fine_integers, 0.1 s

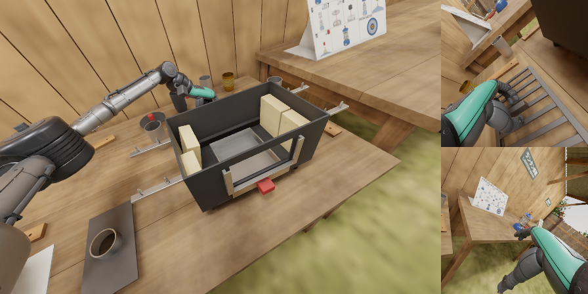R 479 -442 314, 46 1 -89, 89 0 46, 96, tips 16 -13 123, 24 106 124, 6 106 126, -10 40 66, -21 39 59. L 743 287 23, 0 -1 -100, -70 71 -1, 32, tips 15 -23 124, 24 -71 125, 6 -71 126, -10 -40 66, -22 -39 59. Base. Head 20 23. Camera 273 32 390, 62 32 -72, 31 -94 -15
47934,-44189,31401,19571,19650,4883,9600,1558,-1274,12287,2417,10637,12399,604,10584,12584,-959,4018,6603,-2130,3925,5937,74321,28693,2327,11941,-29050,179,3241,1496,-2328,12438,2385,-7080,12537,638,-7058,12551,-979,-4033,6567,-2162,-3914,5944,0,0,0,3501,4008

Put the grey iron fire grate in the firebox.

47903,-44185,31393,19572,19649,4881,9600,1548,-1315,12231,2433,10598,12383,610,10602,12582,-962,4032,6607,-2125,3946,5944,74327,28716,2227,11950,-29065,195,3287,1458,-2313,12434,2391,-7089,12535,636,-7078,12557,-1030,-4022,6581,-2146,-3921,5940,-3,6,0,3492,4006
